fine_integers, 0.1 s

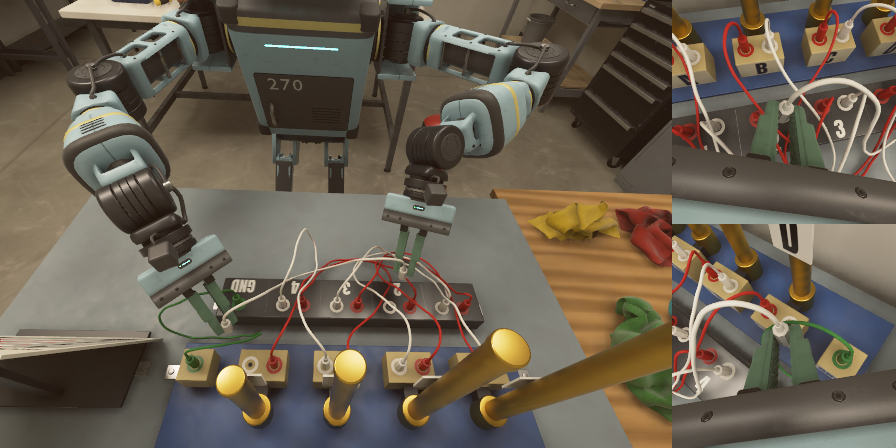R 742 -76 145, 50 50 -71, 73 -69 3, 12. L 637 214 150, 65 -16 -75, -35 -93 -10, 12. Base. Camera 919 75 593, -64 3 -76, -1 100 5
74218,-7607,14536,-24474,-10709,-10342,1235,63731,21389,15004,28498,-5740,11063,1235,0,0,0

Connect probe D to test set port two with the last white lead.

76367,-6148,11366,-24021,-9822,-11120,46,64834,20914,10703,27640,-3986,12517,31,-7,-3,0
